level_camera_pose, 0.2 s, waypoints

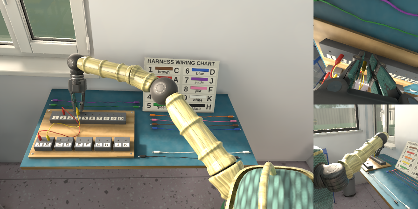R -324 860 836, 3 89 -46, 100 2 9, 18. Base. Camera 931, 7 69 72, 100 -10 0
R419715459503589454600502509018 B500500500

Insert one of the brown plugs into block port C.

R419713460502589454600502507018
